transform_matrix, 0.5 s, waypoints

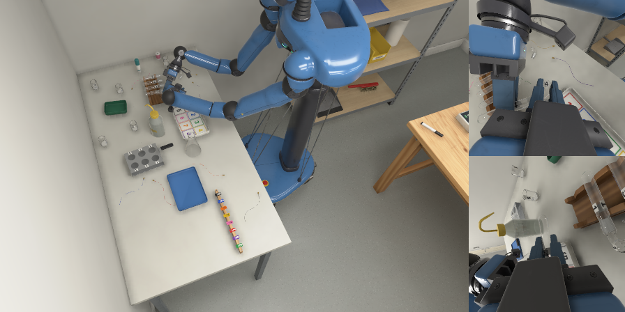R 640 -182 111, 49 63 -60, -2 -68 -73, 17. L 558 -180 119, -26 -76 -60, -83 49 -26, 16. Base. Camera 557 1199 1616, -12 -51 -85, -98 18 3
right matrix: 0.873 -0.019 0.488 0.640 -0.367 -0.684 0.631 -0.182 0.322 -0.730 -0.604 0.111; gripper: 0.017
left matrix: -0.491 -0.831 -0.263 0.558 -0.429 0.493 -0.757 -0.180 0.759 -0.259 -0.598 0.119; gripper: 0.016
base: 0.000 0.000 0.000

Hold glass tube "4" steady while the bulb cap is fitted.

right matrix: 0.870 -0.016 0.493 0.642 -0.369 -0.684 0.629 -0.182 0.327 -0.729 -0.601 0.111; gripper: 0.000
left matrix: -0.494 -0.826 -0.270 0.557 -0.424 0.500 -0.755 -0.181 0.759 -0.258 -0.598 0.120; gripper: 0.036
